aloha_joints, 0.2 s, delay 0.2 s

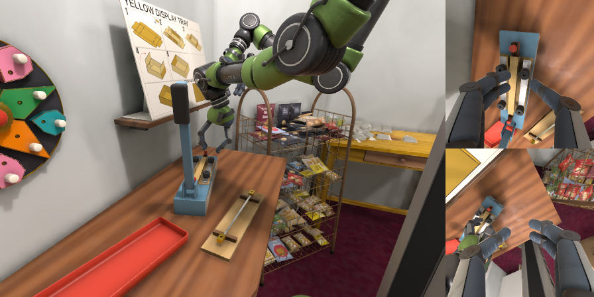R joints 13 12 112 40 -106 124, 528 -252 292, 0 0 -100, -48 -88 0, 30, tips 0 -24 146, 12 23 147, -12 23 147. L joints -33 32 53 19 -102 50, 549 -93 119, 25 7 -97, -93 -26 -26, 30, tips 0 24 145, 12 -23 146, -12 -23 146. Torso joints 826. Base. Camera 272 569 382, 31 -88 -35, -94 -34 2
[-0.579, 0.557, 0.932, 0.326, -1.777, 0.870, 0.24, 0.000, 0.024, 0.145, 0.012, -0.023, 0.146, -0.012, -0.023, 0.146, 0.221, 0.207, 1.951, 0.701, -1.849, 2.157, 0.24, 0.000, -0.024, 0.146, 0.012, 0.023, 0.147, -0.012, 0.023, 0.147, 0.826, 0.000, 0.000, 0.000]

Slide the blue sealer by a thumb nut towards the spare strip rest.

[-0.583, 0.565, 0.892, 0.325, -1.743, 0.863, 0.24, 0.000, 0.025, 0.145, 0.012, -0.023, 0.146, -0.012, -0.023, 0.146, 0.221, 0.207, 1.951, 0.701, -1.849, 2.158, 0.24, 0.000, -0.024, 0.145, 0.012, 0.023, 0.146, -0.012, 0.023, 0.146, 0.826, 0.000, 0.000, 0.000]
